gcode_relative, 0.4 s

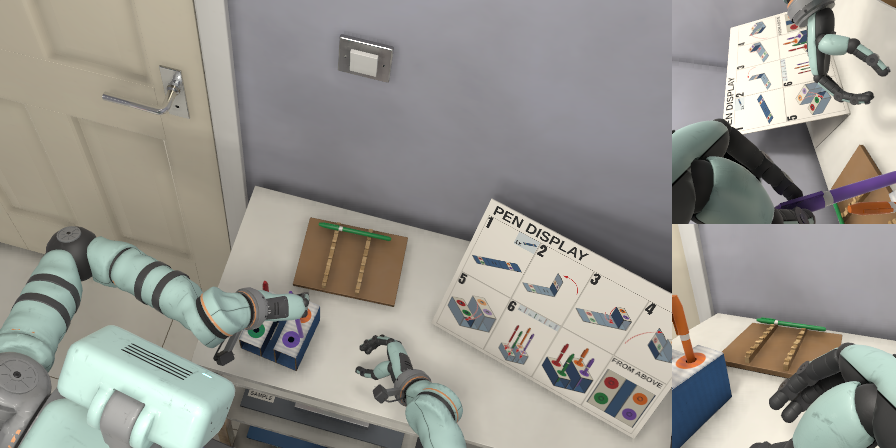R 427 -179 89, -9 70 -71, 99 13 0, 27, tips 12 19 105, 18 59 105, 3 59 105. L 433 -42 214, 56 10 -82, -37 92 -14, 2, tips 12 -26 105, 14 -46 105, 6 -37 57. Base. Camera -126 -296 1678, 44 15 -89, 38 -92 3

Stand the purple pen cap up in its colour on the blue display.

T1 G91 G1 X0.0 Y0.0 Z0.0 A0.0 B0.0 C0.0 S27.3
T2 G91 G1 X-19.5 Y-1.8 Z-7.1 A11.1 B-6.3 C-9.5 S0.0
